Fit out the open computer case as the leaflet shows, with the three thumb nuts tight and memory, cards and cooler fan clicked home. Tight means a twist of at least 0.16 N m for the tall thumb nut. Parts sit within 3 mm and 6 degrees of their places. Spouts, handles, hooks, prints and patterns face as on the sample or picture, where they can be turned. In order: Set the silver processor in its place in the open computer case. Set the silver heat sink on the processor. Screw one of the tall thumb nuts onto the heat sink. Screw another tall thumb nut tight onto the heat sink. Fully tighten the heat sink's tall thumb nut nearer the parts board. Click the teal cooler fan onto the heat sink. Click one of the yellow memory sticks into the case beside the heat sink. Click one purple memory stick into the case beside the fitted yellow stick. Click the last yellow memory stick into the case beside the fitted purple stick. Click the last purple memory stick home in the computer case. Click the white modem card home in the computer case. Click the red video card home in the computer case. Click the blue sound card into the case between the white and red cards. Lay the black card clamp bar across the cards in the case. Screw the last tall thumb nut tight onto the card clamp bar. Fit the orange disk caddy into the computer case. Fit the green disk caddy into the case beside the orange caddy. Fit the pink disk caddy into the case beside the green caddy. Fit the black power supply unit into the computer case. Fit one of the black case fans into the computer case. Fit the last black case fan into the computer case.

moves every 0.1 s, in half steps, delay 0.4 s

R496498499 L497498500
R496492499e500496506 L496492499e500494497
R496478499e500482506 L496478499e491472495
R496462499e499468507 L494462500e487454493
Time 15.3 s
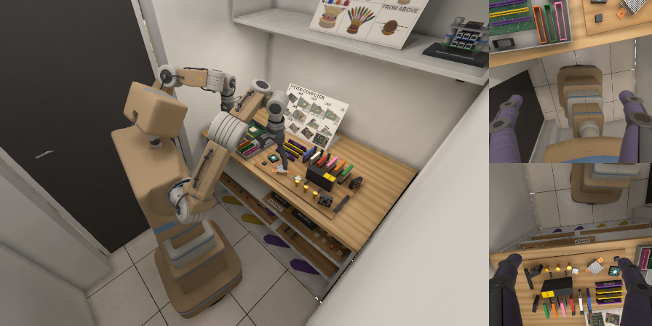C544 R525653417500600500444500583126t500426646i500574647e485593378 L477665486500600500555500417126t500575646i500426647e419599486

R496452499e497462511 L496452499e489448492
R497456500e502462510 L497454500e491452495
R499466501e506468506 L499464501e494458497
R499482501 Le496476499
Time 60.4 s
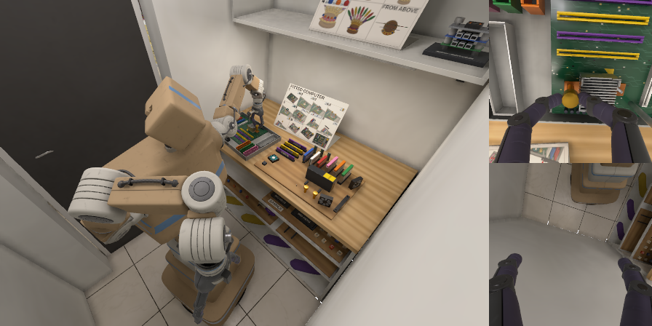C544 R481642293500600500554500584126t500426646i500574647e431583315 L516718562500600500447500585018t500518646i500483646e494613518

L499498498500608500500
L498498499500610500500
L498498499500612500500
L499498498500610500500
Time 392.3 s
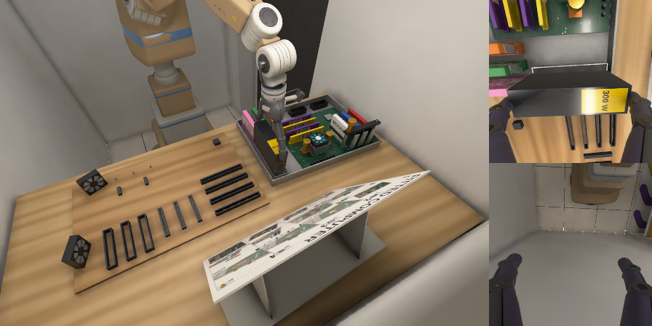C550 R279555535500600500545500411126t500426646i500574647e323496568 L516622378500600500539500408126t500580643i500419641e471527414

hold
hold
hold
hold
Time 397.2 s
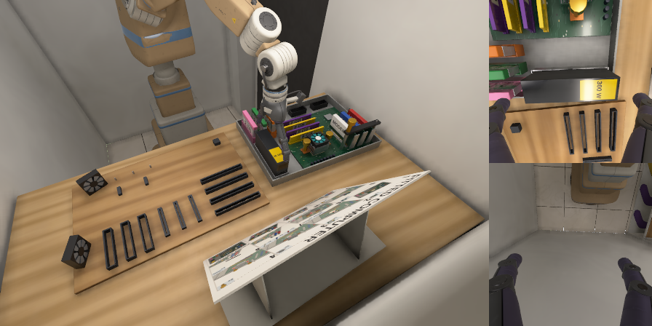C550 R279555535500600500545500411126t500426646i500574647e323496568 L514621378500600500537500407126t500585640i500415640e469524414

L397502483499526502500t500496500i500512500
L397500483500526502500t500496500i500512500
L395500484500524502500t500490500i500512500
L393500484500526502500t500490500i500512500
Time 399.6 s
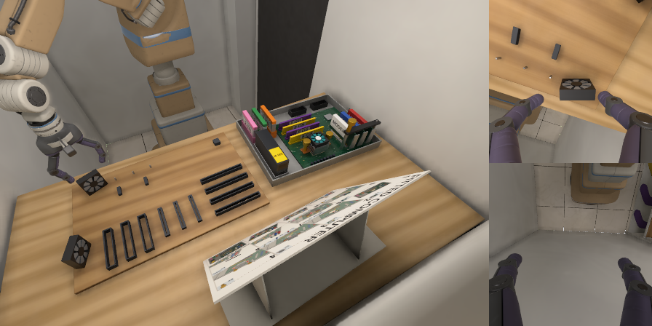C550 R279555535500600500545500411126t500426646i500574647e323496568 L384626354500600500435500424073t500546646i500456647e408522397

hold
hold
L502508501
L502520501
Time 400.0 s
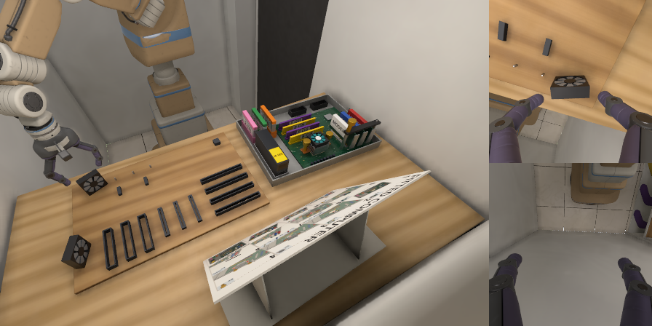C550 R279555535500600500545500411126t500426646i500574647e323496569 L382627354500600500434500425073t500546646i500456647e408523397

L500526502
L500524502
L500512502
hold
hold
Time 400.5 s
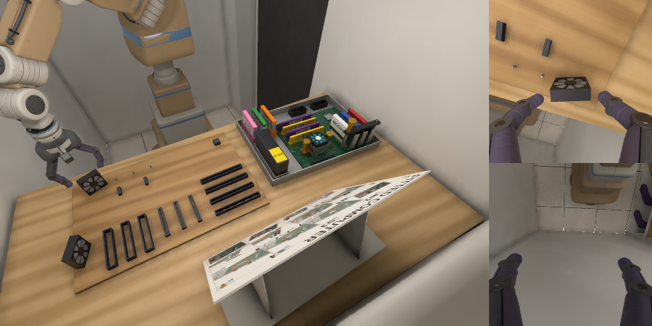C550 R279555535500600500545500411126t500426646i500574647e323496568 L382630354500600500434500425073t500546646i500456647e407526396

hold
hold
Lt500496500i500505500
hold
Lt500496500i500505500
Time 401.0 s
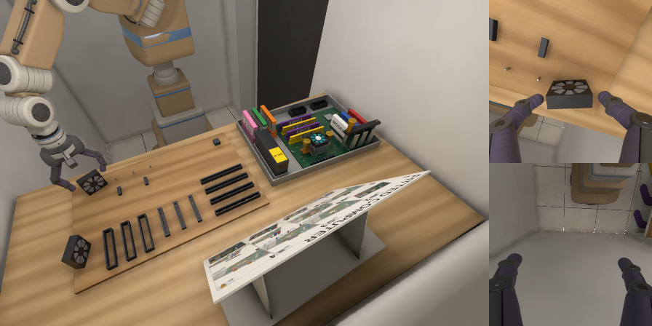C550 R279555535500600500545500411126t500426646i500574647e323496568 L382633353500600500434500425073t500546646i500456647e407527396

Lt500496500i500505500
Lt500495500i500505500
Lt500495500i500505500
Lt500495500i500501500
Lt500499500i500501500
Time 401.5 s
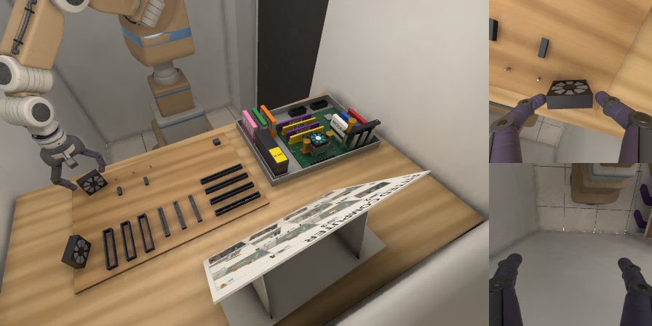C550 R279555535500600500545500411126t500426646i500574647e323496568 L382633353500600500434500425063t500541646i500461647e407527395

Lt500492498i500513498
Lt500484496i500527494
Lt500477494i500535489
hold
Lt500476494i500534489e486500503
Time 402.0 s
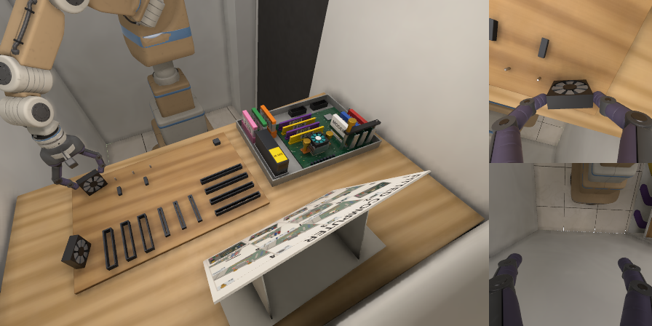C550 R279555535500600500545500411126t500426646i500574647e323496568 L382633353500600500434500425056t500536646i500463647e407527395

Le473496508
L501496504e464496513
Le462498513
Le463502511
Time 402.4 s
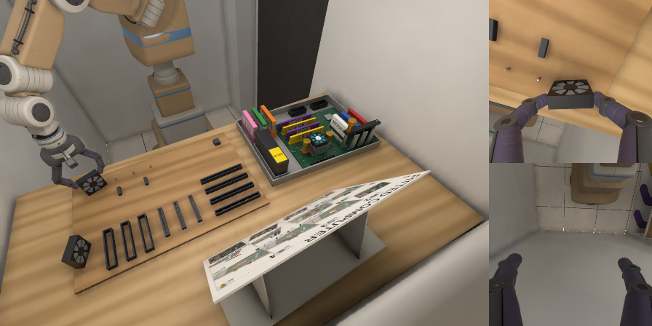C550 R279555535500600500545500411126t500426646i500574647e323496569 L382633353500600500434500425054t500536646i500465646e406527396

Le469504509
L501484504
L505470503
L527458512500488500500e530468507
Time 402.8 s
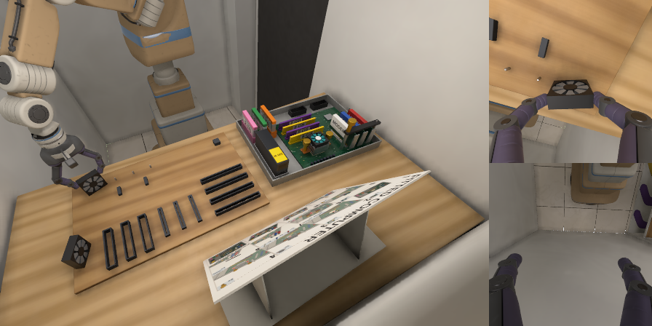C550 R279555535500600500545500411126t500426646i500574647e323496569 L382633353500600500434500425053t500535646i500465646e399525399

L557450524500472500500
L582456532500460500500
L597468539500450498500
L602478540501448498500
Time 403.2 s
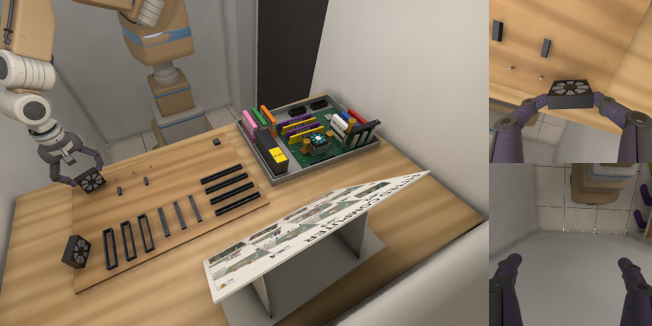C550 R279555535500600500545500411126t500426646i500574647e323496569 L385628354500600500437500423053t500535646i500465646e400521401

L604480539502448500500
L604482539500448500500e560472521
L604482541500448498500
L604480539501448498500
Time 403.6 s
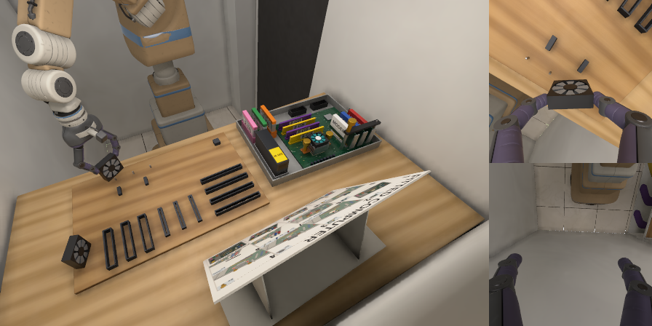C550 R279555535500600500545500411126t500426646i500574647e323496568 L404621361500600500467500406053t500535646i500465646e415510405

L604480539501448498500
L602482540502450500500
L601482538500450500500e546488528
L602482540500448498500
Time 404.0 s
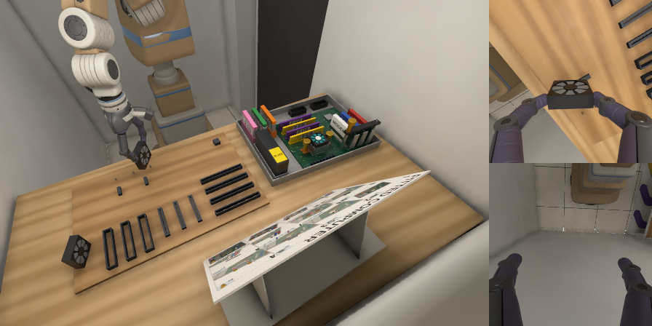C550 R279555535500600500545500411126t500426646i500574647e323496568 L427618370500600500506500400053t500535646i500465646e429504410

L604480539501448498500
L604480539502448500500
L606482539500448500500e522498513
L602482540500450498500e512500507
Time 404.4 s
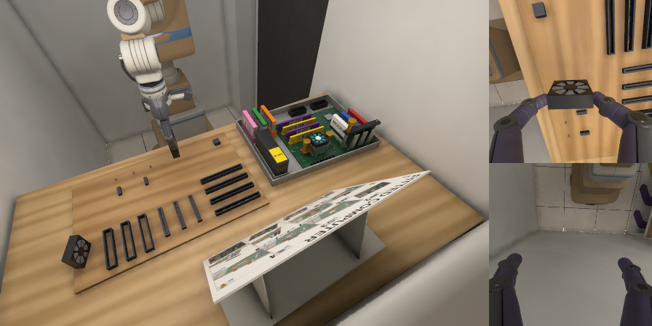C550 R279555535500600500545500411126t500426646i500574647e323496568 L449615378500600500544500410053t500535646i500465646e441501417

L604480539501448496500e528504514
L604484539500448498500e544510520
L606488541500446500500
L604492539500448500500
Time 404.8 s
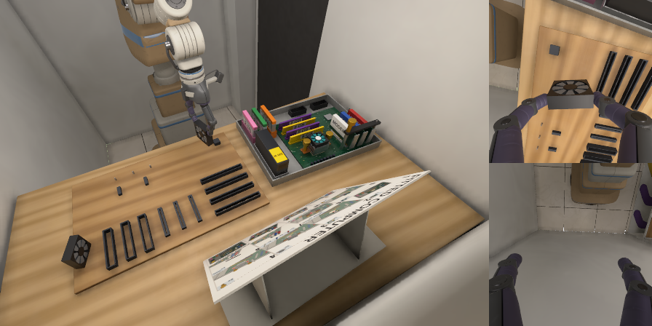C550 R279555535500600500545500411126t500426646i500574647e323496568 L472611386500600500575500434053t500535646i500465646e448500422

L604496541501448498500
L602502540501450498500
L599506538500450498500
L585506531500456498500
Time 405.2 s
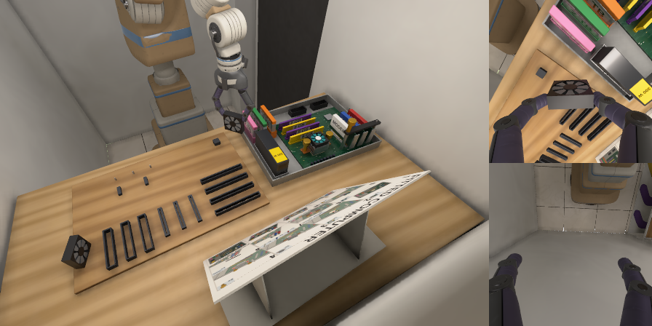C550 R279555535500600500545500411126t500426646i500574647e323496568 L495609394499600500595500469053t500535646i500465646e459503428

L566504526500468498500
L537502516500482498500
L512498507
hold
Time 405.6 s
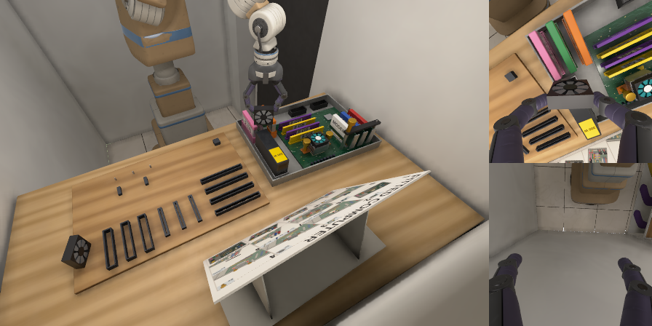C550 R279555535500600500545500411126t500426646i500574647e323496568 L516611402500600500600500505053t500535646i500465646e471511432

L500496502
hold
B500500508
B500499524
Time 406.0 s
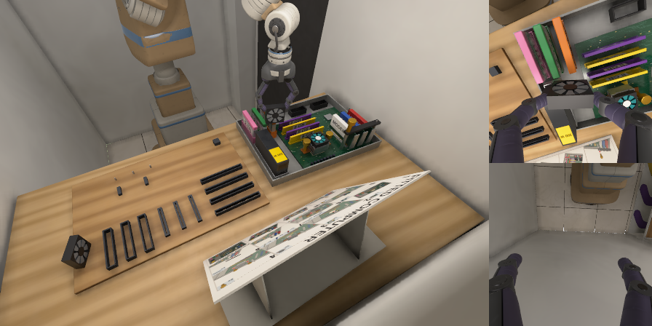C550 R279556535500600500545500411126t500426646i500574647e323496568 L520611404500600500599500513053t500535646i500465646e474513433

B499498541
B499497553
B499497558
B499498558
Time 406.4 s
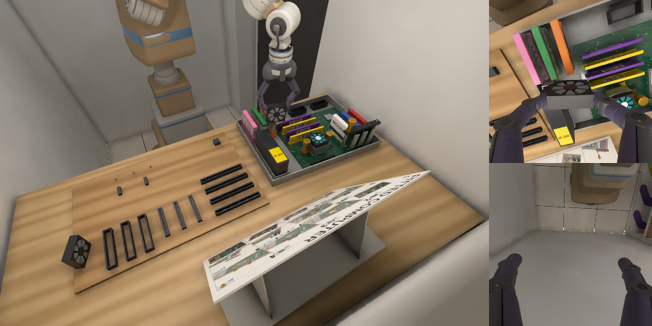C550 R279556531500600500548500412126t500426646i500574647e321496566 L524611408501600500599499516053t500535646i500465646e476513436

B499498548
B499499532
B500500515
L500496502500498500500
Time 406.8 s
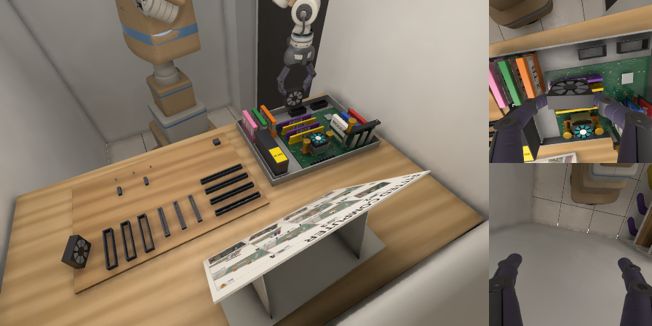C550 R279556513500600500562500421126t500426646i500574647e316496554 L542611432500600500595499533053t500535646i500465646e490513452

hold
hold
hold
L500498504
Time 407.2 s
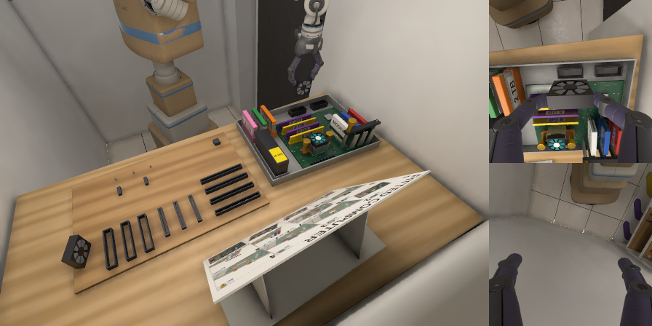C550 R281555506500600500566500425126t500426646i500574647e314496549 L548611441500600500592500539053t500535646i500465646e495513458

hold
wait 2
L500528504
L500560504
L502568504
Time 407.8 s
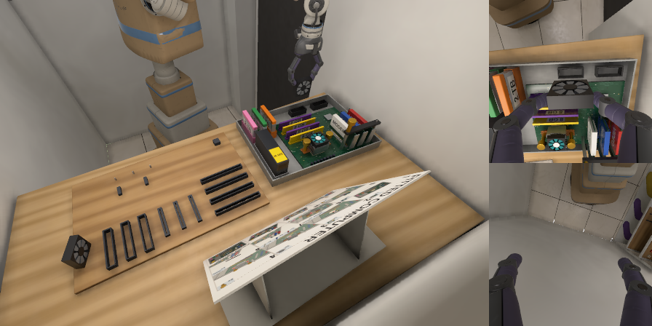C550 R280556506500600500566500425126t500426646i500574647e314496549 L547611441500600500592500539053t500535646i500465646e495513458

L502558504
L500532504498500498500
hold
L498496502
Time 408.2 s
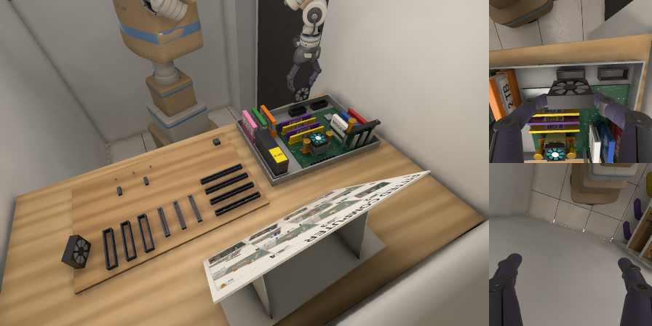C550 R280556506500600500566500425126t500426646i500574647e314496549 L548622442500600500592500539053t500535646i500465646e499519457

hold
L500498502
hold
hold
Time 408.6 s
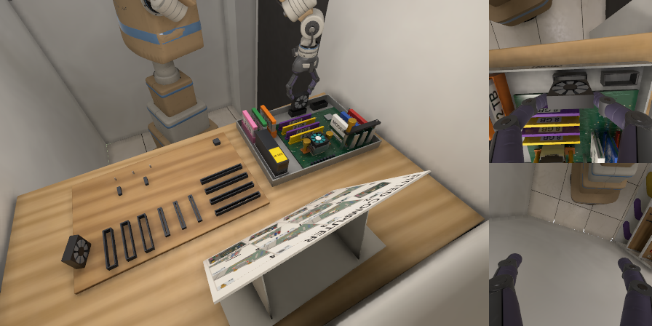C550 R280556506500600500566500425126t500426646i500574647e314496549 L548626442501600500592499539053t500535646i500465646e500521457

L502498504
hold
L500498502
hold
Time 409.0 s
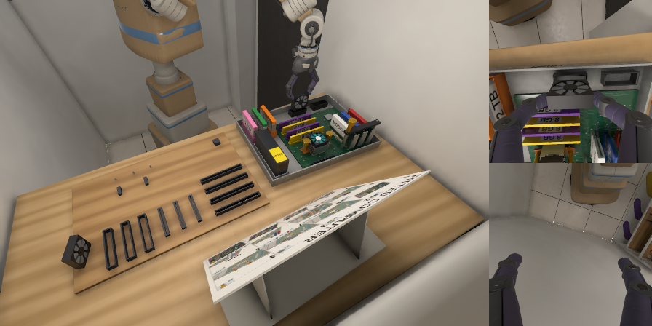C550 R280556506500600500566500425126t500426646i500574647e314496549 L548626442501600500592499539053t500535646i500465646e500521457

hold
L498500504
L496504506500498502500
L498506506
L500506504
L500508502
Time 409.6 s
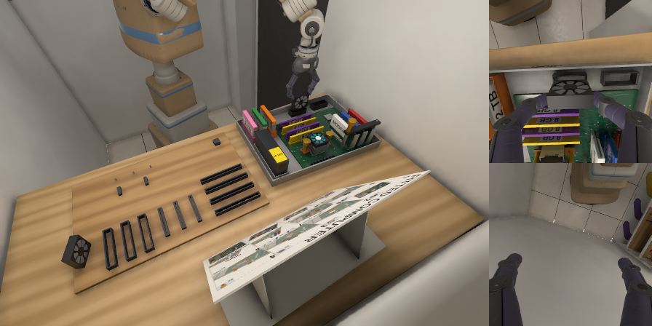C550 R280556506500600500566500425126t500426646i500574647e314496549 L548627442501600500592499539053t500535646i500465646e500521457

L500512502
L500520502
L500524502
L500518504
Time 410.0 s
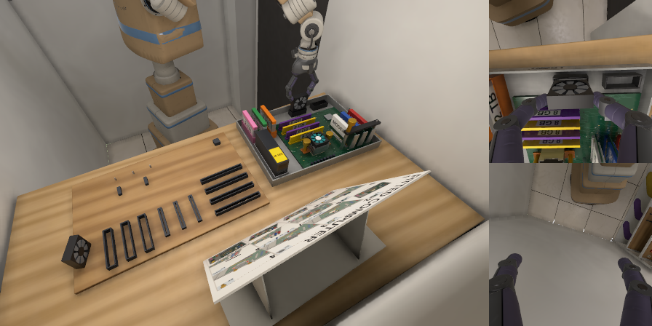C550 R280556506500600500566500425126t500426646i500574647e314496549 L547629442500600500592500540053t500535646i500465646e501523458

L498510504
L498504502
hold
hold
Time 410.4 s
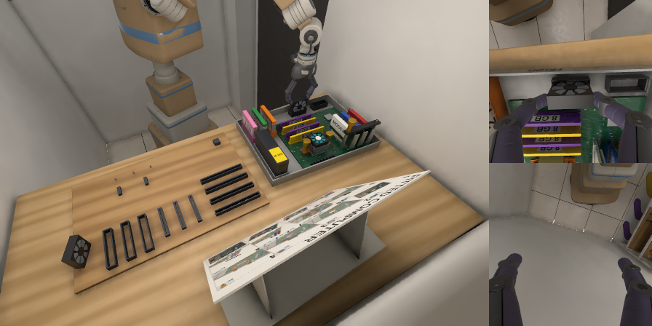C550 R280556506500600500566500425126t500426646i500574647e314496549 L547634442500600500592500540053t500535646i500465646e503526457

hold
Lt500488498i500518496
Lt500501500i500501500
Lt500502500i500498500
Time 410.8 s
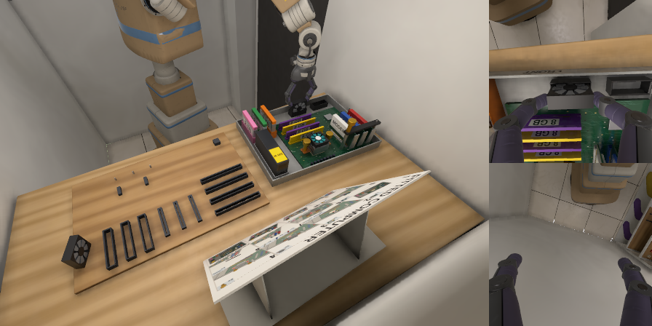C550 R280556506500600500566500425126t500426646i500574647e314496549 L547635442500600500592500540055t500536646i500464646e503526457

Lt500504500i500496500
Lt500506500i500494500
Lt500506500i500494500
Lt500503500i500497500
hold
L500490502t500499500
L500476502
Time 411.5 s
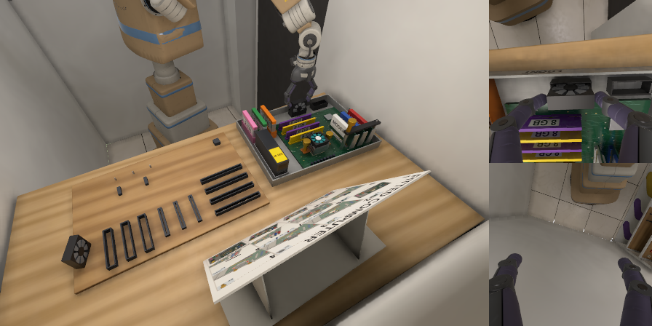C550 R280556506500600500566500425126t500426646i500574647e314496549 L547635442500600500592500540067t500542646i500459647e503527457

L500468504
L500466504
L500470502
hold
